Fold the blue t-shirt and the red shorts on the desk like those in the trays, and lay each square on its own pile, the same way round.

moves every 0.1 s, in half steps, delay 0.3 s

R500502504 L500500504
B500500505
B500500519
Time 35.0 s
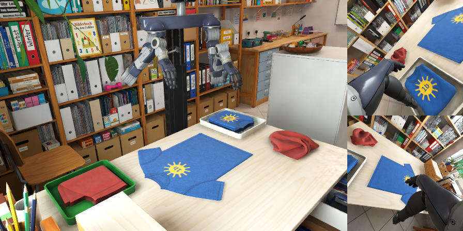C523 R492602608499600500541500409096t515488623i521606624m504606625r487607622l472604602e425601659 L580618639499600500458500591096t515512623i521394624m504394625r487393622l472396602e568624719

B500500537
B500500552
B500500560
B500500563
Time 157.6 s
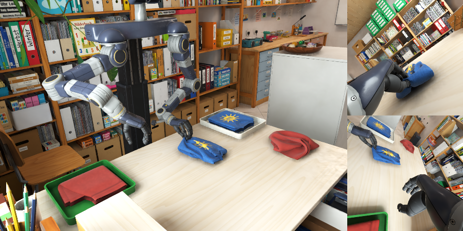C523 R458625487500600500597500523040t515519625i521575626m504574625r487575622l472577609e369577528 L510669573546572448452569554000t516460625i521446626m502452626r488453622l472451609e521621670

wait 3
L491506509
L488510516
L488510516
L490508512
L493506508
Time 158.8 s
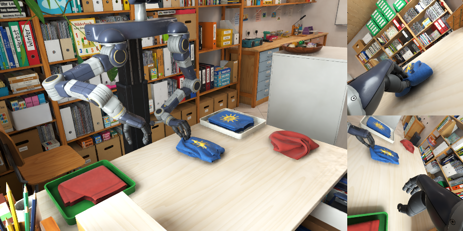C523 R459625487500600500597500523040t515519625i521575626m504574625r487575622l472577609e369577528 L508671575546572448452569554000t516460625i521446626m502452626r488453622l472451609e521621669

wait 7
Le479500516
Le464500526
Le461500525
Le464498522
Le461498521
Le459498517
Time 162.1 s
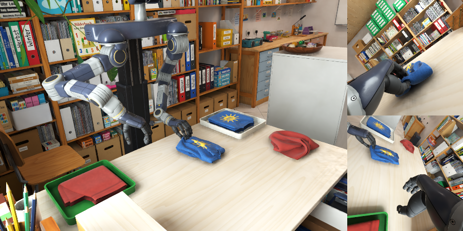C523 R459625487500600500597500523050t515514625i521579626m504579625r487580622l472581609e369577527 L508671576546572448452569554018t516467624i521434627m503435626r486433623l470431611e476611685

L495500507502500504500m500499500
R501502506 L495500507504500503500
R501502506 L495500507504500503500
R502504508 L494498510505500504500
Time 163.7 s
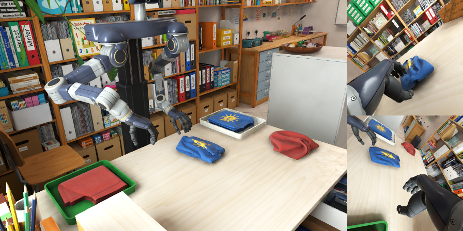C523 R465629492502600501596497526050t515514625i521579626m504579625r487580622l472581609e371580527 L506663583531587462445549568050t515486624i521421625m504421626r487420622l472418610e464598693

R524514519501494497500 L524468507507524505500e393486380
R524514519500494496500 L525474509506526503500e417508370
R522514520500494496500 L527482513507524505500e457534389
R522512520501494497500 L529486512505524504500e504562427
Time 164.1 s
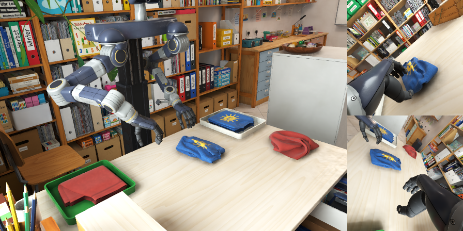C523 R469632495504600501595495530050t515514625i521579626m504579625r487580622l472581609e373582526 L510657584522591465452541578050t515486624i521421625m504421626r487420622l472418610e453590689

R522512520501494497500 L526492511505524504500e538580461
R523514522501494497500 L526496506504524503500e556586472
R522514520501494497500 L525500505501522502500
R520514516500494496500 L524504503500522500500
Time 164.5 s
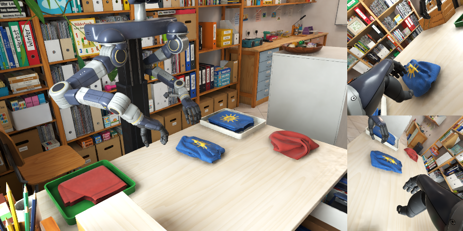C523 R475635499507600503593493535050t515514625i521579626m504579625r487580622l472581609e376584524 L518651585512594467468535588050t515486624i521421625m504421626r487420622l472418610e444592676

R520514516502494495500 L525504500500522500500
R519514519503494496500 L527502499500522500500
R520514521501494497500 L528502501500522500500
R522516520500494496500 L528504501501524502500
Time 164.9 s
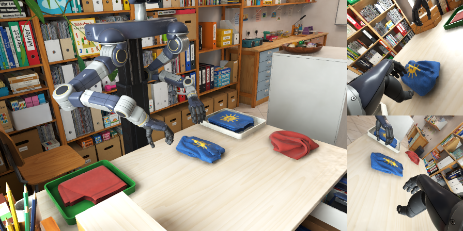C523 R481638503510599504591490539050t515514625i521579626m504579625r487580622l472581609e380587523 L524651585506594467484533593050t515486624i521421625m504421626r487420622l472418610e453603675

R521516518502494495500 L527504499501524502500
R519516519503492496500 L529504498500522500500
R519516519503492496500e547506473 L529504498500522500500
R521516518503494496500 L530504497500524500500
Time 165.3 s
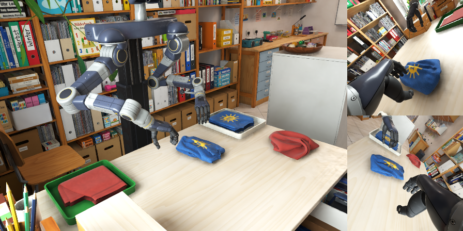C523 R486641506512599505589486543050t515514625i521579626m504579625r487580622l472581609e383590522 L530651584500595468499532595050t515486624i521421625m504421626r487420622l472418610e464614669

R521514518503494496500 L532504496500524500500
R521516518502494495500 L532506496502524499500
R519516519502494495500 L532506496502524499500
R519516519503492496500 L531506495500524500500
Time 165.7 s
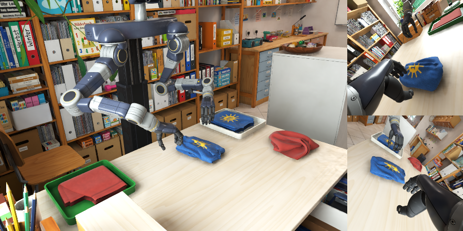C523 R490644509515599508587483547050t515514625i521579626m504579625r487580622l472581609e387593521 L536651583495595468514532594050t515486624i521421625m504421626r487420622l472418610e476622662

R520516521503492496500 L530506493500524500500
R519518519502494495500 L533506494500524500500
R521518518502494495500 L535506493500526500500
R521518518503492496500 L534508491500526500500
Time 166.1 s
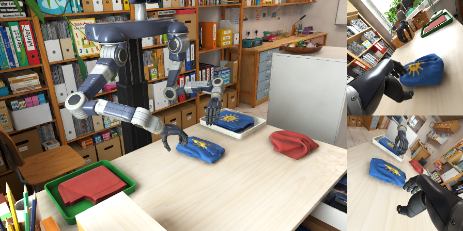C523 R496647513518598511583479552050t515514625i521579626m504579625r487580622l472581609e392596521 L544652581489595470533532589050t515486624i521421625m504421626r487420622l472418610e489627652

R519518519503492496500e554506478 L534508491500526500500
R519518519503492496500e553506481 L536508490502526499500
R519518519502492495500e555508484 L535508488502526499500
R520518521503494494500 L535510488500526500500
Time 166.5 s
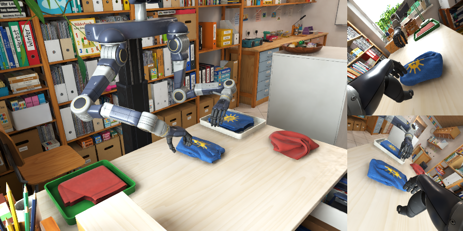C523 R501651517520597514579475556050t515514625i521579626m504579625r487580622l472581609e397599521 L551653579484595473549532581050t515486624i521421625m504421626r487420622l472418610e502628642

R519518519504494495500 L535510488500526500500
R513514516503494496500 L523508492499520498500
L509504500
hold
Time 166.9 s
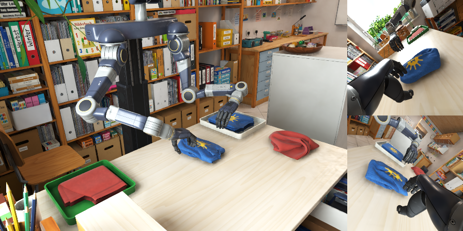C523 R507655520523596518575471559050t515514625i521579626m504579625r487580622l472581609e402602521 L559655576478595477565531569050t515486624i521421625m504421626r487420622l472418610e516626633

R495500503
hold
B495501500
B483503500
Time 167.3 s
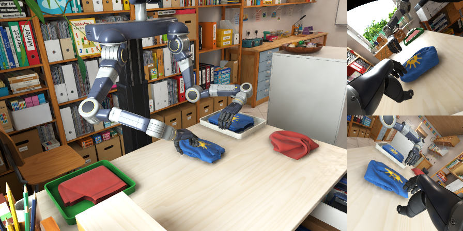C523 R508656522524595519573469561050t515514625i521579626m504579625r487580622l472581609e404603521 L562656576478595479569531565050t515486624i521421625m504421626r487420622l472418610e522624631

B468506501
B455509501
B449510501
R493498508 B450509501
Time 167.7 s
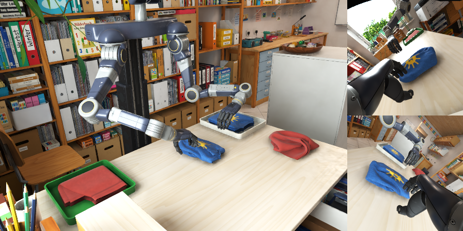C523 R507657524524595520574469560050t515514625i521579626m504579625r487580622l472581609e403603524 L560656578477595479569531565050t515486624i521421625m504421626r487420622l472418610e520624633

B459507501
B473505501
B490502500
hold
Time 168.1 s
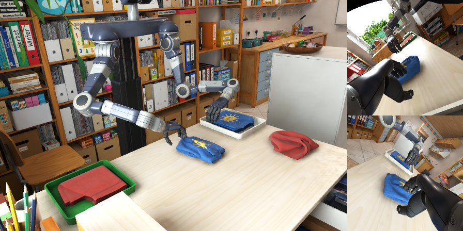C523 R495655543524595519573469561050t515514625i521579626m504579625r487580622l472581609e392603541 L549655597478595478569531565050t515486624i521421625m504421626r487420622l472418610e509624652

hold
L496500502
hold
hold
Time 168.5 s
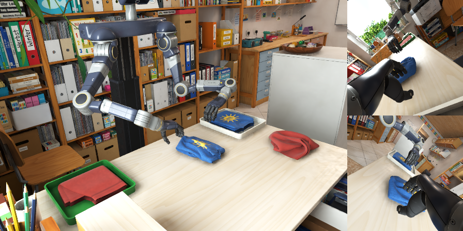C523 R493656547524595519573469561050t515514625i521579626m504579625r487580622l472581609e389603547 L546656602478595479569531566050t515486624i521421625m504421626r487420622l472418610e506624657

hold
hold
hold
hold
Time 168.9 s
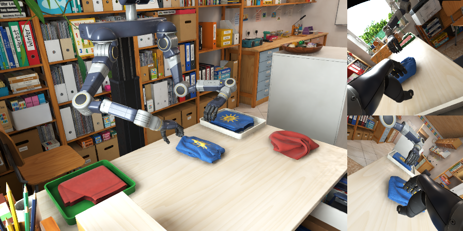C523 R492656548524595519573469561050t515514625i521579626m504579625r487580622l472581609e388603547 L546655602478595478569531565050t515486624i521421625m504421626r487420622l472418610e506624657

R496500505
L496498502497500499500
R496500505 L496500493494500497500
L497500481486500491500
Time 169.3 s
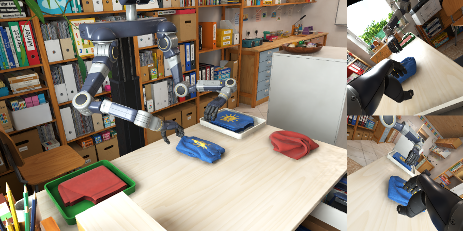C523 R493656548524595519573469561050t515514625i521579626m504579625r487580622l472581609e388603547 L546656602478595478569531566050t515486624i521421625m504421626r487420622l472418610e506624657

L498500471478500489500
L498496462472500486500
L498492454465498480500
L498488446458496477500
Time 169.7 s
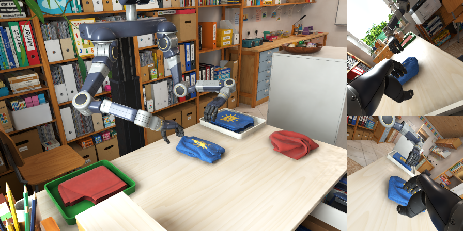C523 R493656548524595519573469561050t515514625i521579626m504579625r487580622l472581609e388603547 L546655599482594472570532563050t515486624i521421625m504421626r487420622l472418610e505624657

L503482442455494474500e504498498
L504472439451492472500e501500502
L508464439448486467500e496502502
L509456441445482466500e492502502
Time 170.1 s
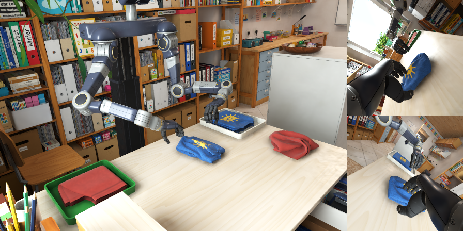C523 R493656548524595519573469561050t515514625i521579626m504579625r487580622l472581609e388603547 L547653588494587450574537556050t515486624i521421625m504421626r487420622l472418610e501625659

L513448448445476466500e490502503
L518442458450470466500e488502504
L523442472453464466500e488502507
L529444487458458468500
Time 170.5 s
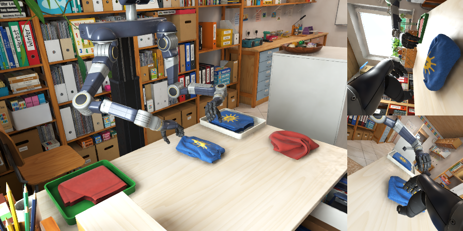C523 R493656548524595519573469561050t515514625i521579626m504579625r487580622l472581609e388603547 L550643572521556420579539548050t515486624i521421625m504421626r487420622l472418610e495627663

L535450502464452471500
L539460518473446478500
L545474533482442487500
L550484546489442497500
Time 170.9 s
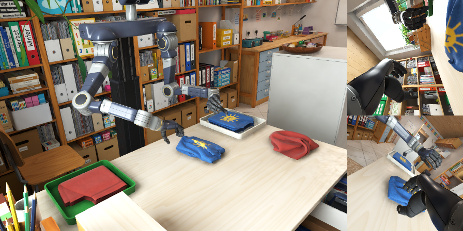C523 R493656548524595519573469561050t515514625i521579626m504579625r487580622l472581609e388603547 L556630566550524417575537555050t515486624i521421625m504421626r487420622l472418610e487628669

L552492554492444511500
L552500558492448527500
L543512559491452539500
L529526555493460547500
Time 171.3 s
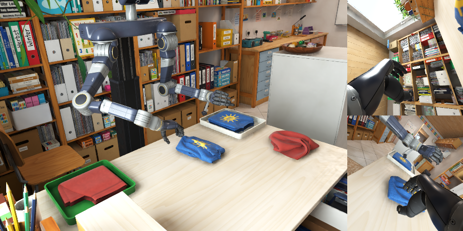C523 R492656548524595519573469561050t515514625i521579626m504579625r487580622l472581609e388603547 L569622574584507447546541579050t515486624i521421625m504421626r487420622l472418610e479628676

L511540546495468555500
L492548536497476558500
L470556525502486558500e513502482
L448558512503496557500e509504479
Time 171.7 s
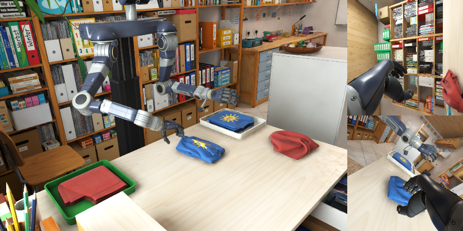C523 R493656548524595519573469561050t515514625i521579626m504579625r487580622l472581609e388603547 L577627586591533475504552585050t515486624i521421625m504421626r487420622l472418610e476627680

L432554505503502557500
L418548496502510555500
L411540491504516550500
L406530489504520546500
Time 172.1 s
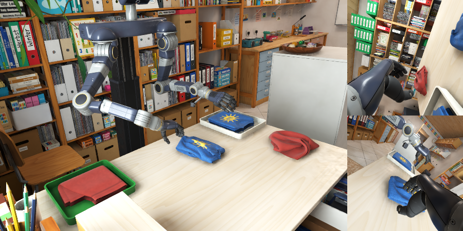C523 R493656548524595519573469561050t515514625i521579626m504579625r487580622l472581609e388603547 L569640591570569483475546585050t515486624i521421625m504421626r487420622l472418610e473627682

L406518489502522542500
L409510492502522538500
L416506495502522533500e517506473
L426500497501522527500
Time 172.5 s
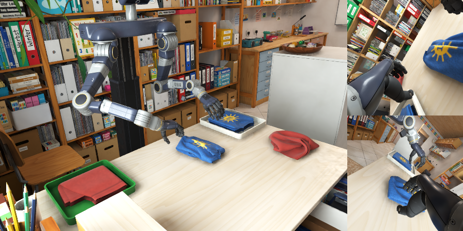C523 R493656548524595519573469561050t515514625i521579626m504579625r487580622l472581609e388603547 L548648588538590479471534590050t515486624i521421625m504421626r487420622l472418610e472626684

L439498501500518521500
L451498501500516516500
L465498503499512512500
L479498502499506507500
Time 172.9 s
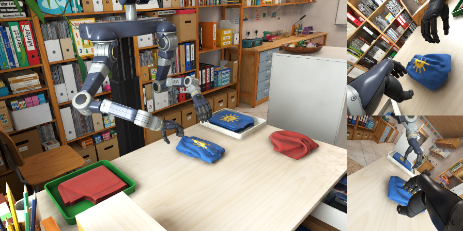C523 R492656548524595519573469561050t515514625i521579626m504579625r487580622l472581609e388603547 L530648586513596476479527594050t515486624i521421625m504421626r487420622l472418610e470626684

L490500503499502503500
hold
hold
hold
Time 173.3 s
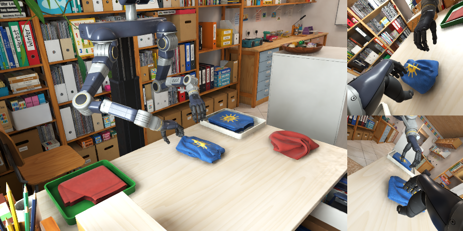C523 R493656548524595519573469561050t515514625i521579626m504579625r487580622l472581609e389603547 L524648586505597475484526595050t515486624i521421625m504421626r487420622l472418610e469626684

hold
L497504504
hold
L496504502
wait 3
R497500506500504500500t500502500i500498500m500498500r500495500l500496500 L500504504t500495500i500505500m500505500r500505500l500503500
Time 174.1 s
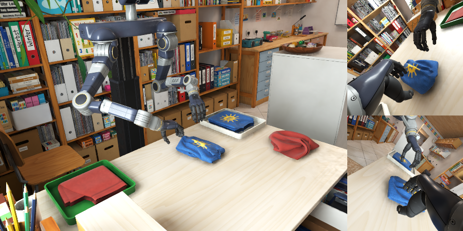C523 R492656548524595519573469561050t515514625i521579626m504579625r487580622l472581609e389603547 L523648586504597475484526595050t515486624i521421625m504421626r487420622l472418610e469626685

R498500508500510500500t501511499i500495500 L500506504
R498502513500516500500t500505500i500497500m500497500r500497500 L497508504i500501500m500501500l500505500
R499502514498520501500t500508499i500495499m500497499r500499500 L497510504t501487498i500505499m500503499
R500502516498524501500t501517496i500490498m500493499 L497512504t500498500i500502500m500502500
R500502516501526502500t500498500i500499500m500498500 L497512504t500492499i500506499m500504499
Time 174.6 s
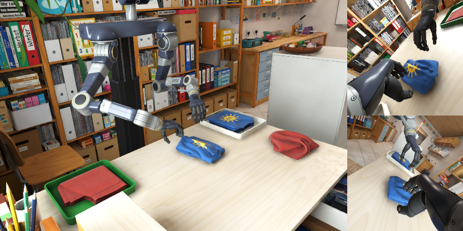C523 R493656548525595519575469558045t515517624i521577626m504578625r487576622l472578609e387604548 L524648586504597475484526595043t515483624i521424625m504424626r487424622l472420610e469626684

R500504516501528502500e503502501 L497514504t499506501i500498500m500499500
R501504518498528501500 L497514504i500498501
R501504518498528501500i500502500 L497514504i500497501
R501504520498528501500 L497516504
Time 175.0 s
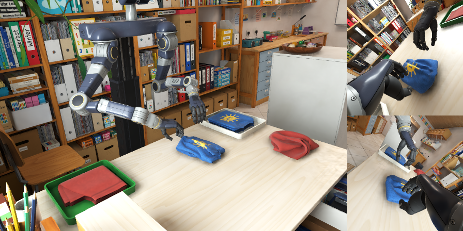C523 R493656551527595515583469546025t516530622i521569624m504573625r487575622l472578609e382606553 L524650586504597475484526595034t516476624i521427625m504427625r487425622l472423610e469625685

R501504520499526503500 L498516505
R500504521499526503500 L500516504
R500506521498528501500 L499516503
R500508521498528501500 L496518502
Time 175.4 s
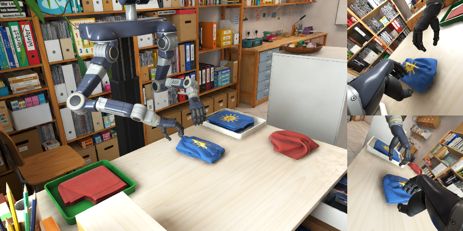C523 R494656554529595508592470525039t515520624i521574625m504574625r487575622l472578609e378606556 L523653586504597475484526595040t515481624i521426626m504426625r487425622l472423610e468625685

R500510521499528503500 L496520502
R498514522500526504500 L497520504
R498518522499526503500 L497520504
R499518519499528503500e533536557 L497520504
